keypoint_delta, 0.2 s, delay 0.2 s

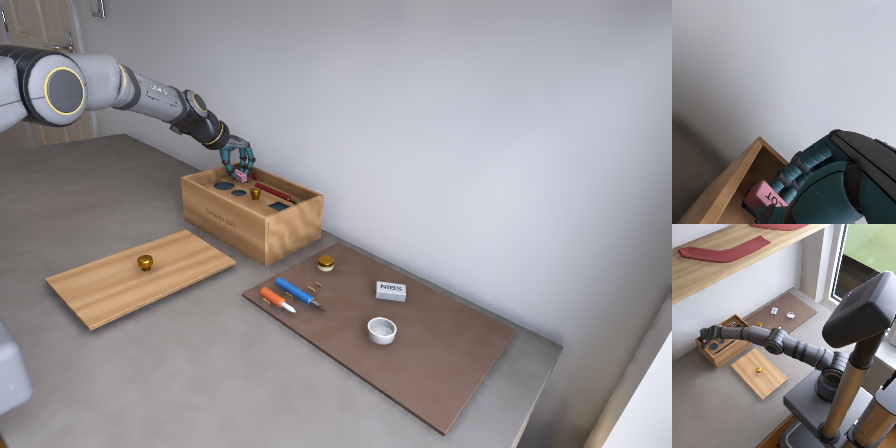R -200 370 941, 8 98 18, 66 -18 73, 11, tips 14 26 105, 18 50 106, 4 51 105. Base. Camera 472, 4 46 89, 100 -9 0

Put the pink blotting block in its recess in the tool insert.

R500504497508498509493502492t502513496i500491496m500496498 B500500500
